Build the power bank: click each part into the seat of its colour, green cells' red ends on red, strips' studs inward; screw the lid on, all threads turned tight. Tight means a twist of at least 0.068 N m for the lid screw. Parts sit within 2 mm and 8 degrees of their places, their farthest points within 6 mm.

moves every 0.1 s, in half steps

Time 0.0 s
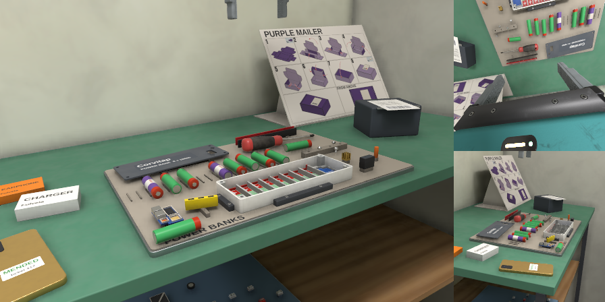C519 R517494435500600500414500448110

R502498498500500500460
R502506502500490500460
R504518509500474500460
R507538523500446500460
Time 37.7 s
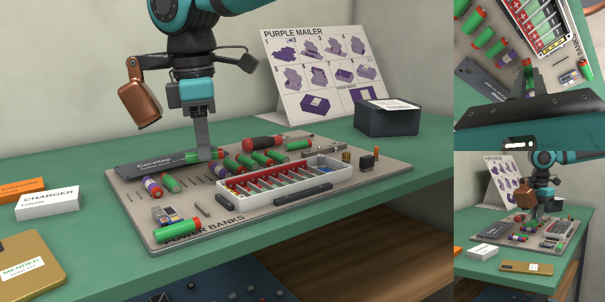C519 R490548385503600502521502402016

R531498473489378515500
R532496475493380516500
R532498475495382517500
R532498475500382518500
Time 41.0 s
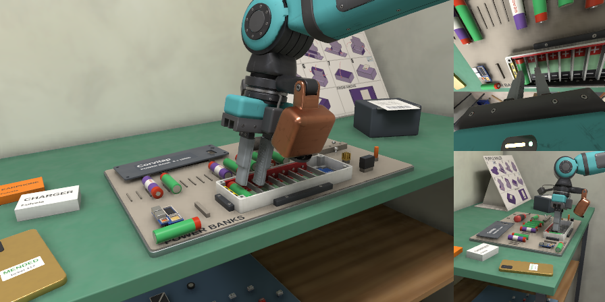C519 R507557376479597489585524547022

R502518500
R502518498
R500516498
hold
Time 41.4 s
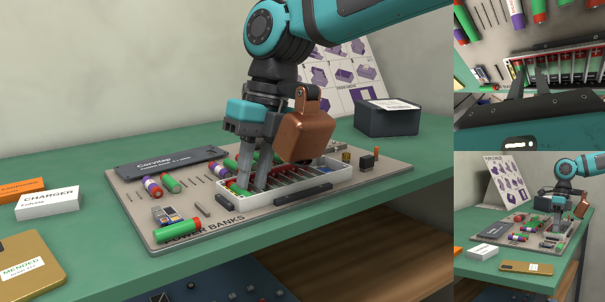C519 R507559376478597488585525547023

hold
R500502498
R500488498
R500466500
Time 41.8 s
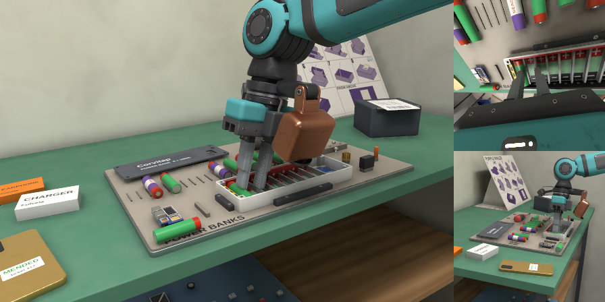C519 R507558376479597488585524547022

R499448506503500495500
R497450525507500486500
R492466549512500477500
R486484572516500468500
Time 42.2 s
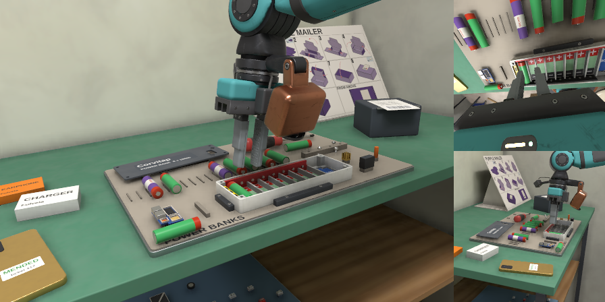C519 R506551381488599493587514548022

R485492587521500463500
R484496593523500461500
R484500591523500461500
R485510579520500467500
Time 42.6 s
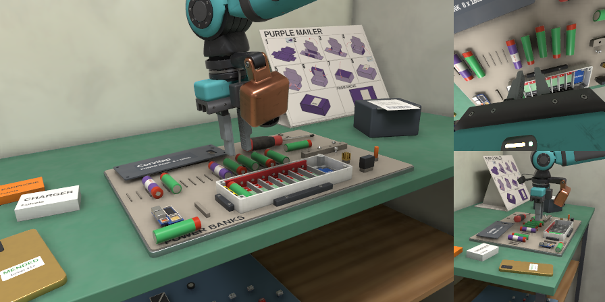C519 R503550398511599505587488548022

R490522561517500474500
R495528536511500483500
R499526516
R503516504
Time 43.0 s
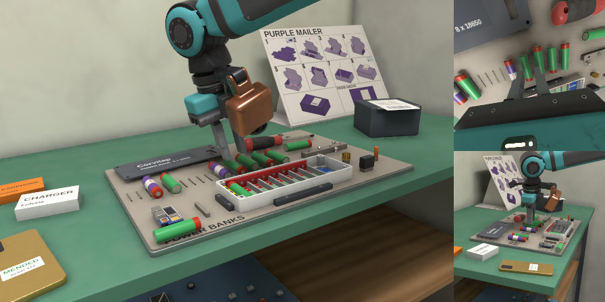C519 R502555404521597511585477547022

hold
hold
hold
R500508500
R500518500
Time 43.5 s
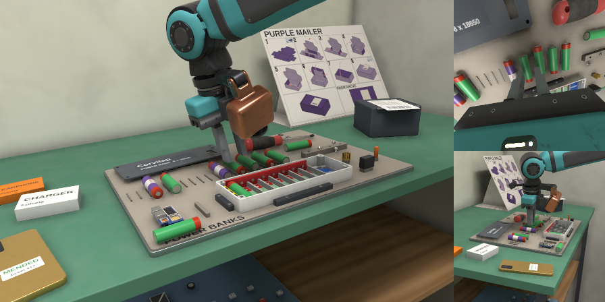C519 R502556404520597511585477547022

R500524500
R502522500
R502514500
R502508500
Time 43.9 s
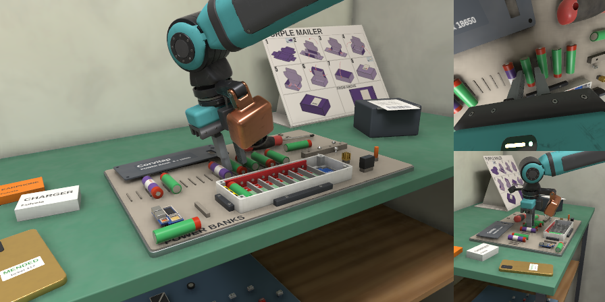C519 R502560404521597511585477547022

hold
hold
R502498498500500500478
hold
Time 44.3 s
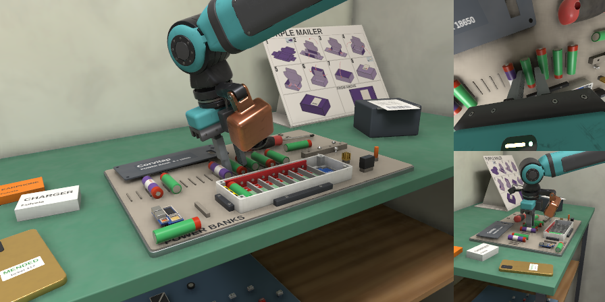C519 R502561404520597511585477547017

hold
hold
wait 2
R502484500
R502468500
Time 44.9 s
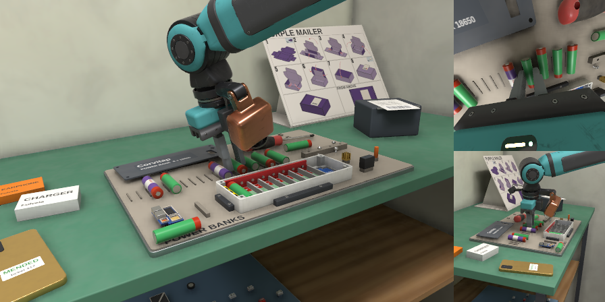C519 R502560404521597511585477547016

R502448500500502502500
R502438498500506502500
R504444491503526505500
R505458483506550511500
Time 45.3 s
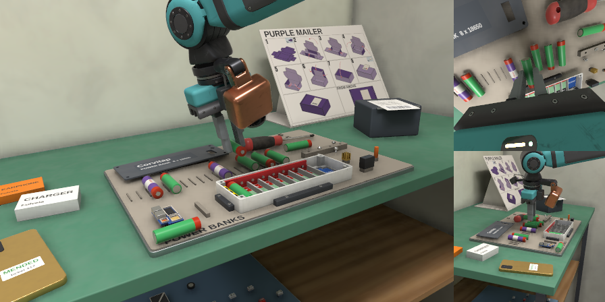C519 R502551403519598510589478539016

R507476472508580519500
R509488465509602523500
R510494461507616525500
R510498461505622524500
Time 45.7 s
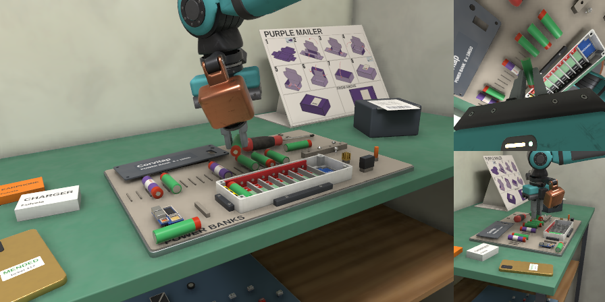C519 R503549398511599506597490479016

R510496461502624522500
R510498461500624520500
R510498461496626519500
R508498460493626518500
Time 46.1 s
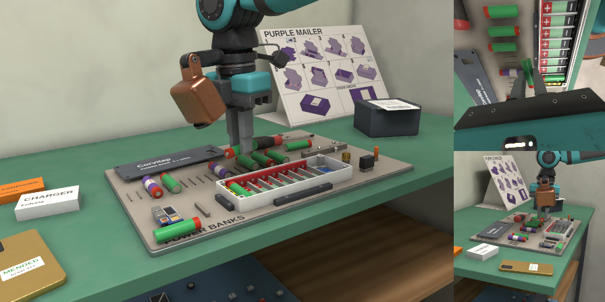C519 R505549391501600500556500417016

R508498460491626516500
R510498459488624513500
R510496461484624511500
R510498461480624510500
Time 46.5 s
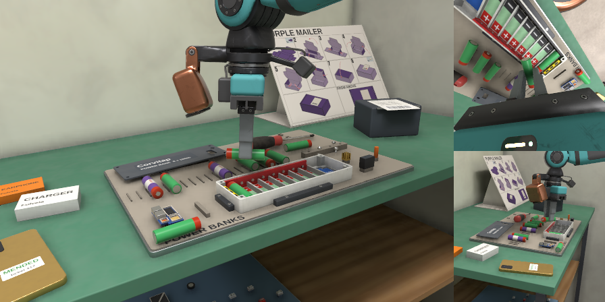C519 R506549384492600495483494402016

R510498461477624509500
R510498461477620507500
R509506465476606505500
R506516470478586504500
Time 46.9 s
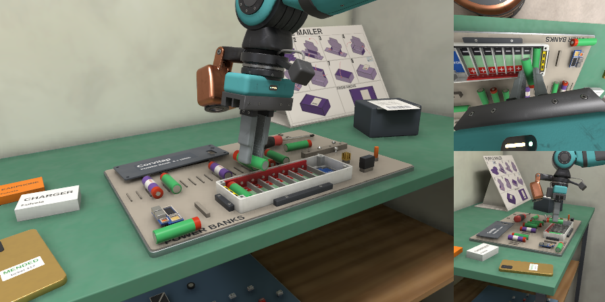C519 R508549378482598490425480437016

R504524481486554501500
R502526489494528499500
R501518496
hold
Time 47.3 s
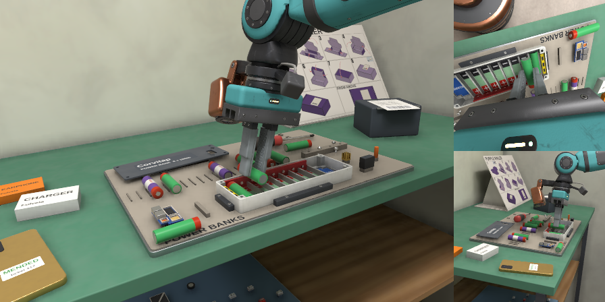C519 R508554376480597489415478453016

R502500500500500502500
hold
hold
R502508498
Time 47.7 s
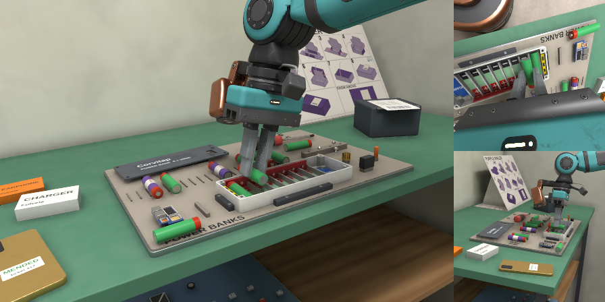C519 R508554376480597489415477453016

R500520498
R500524498
R502522498
R502514498
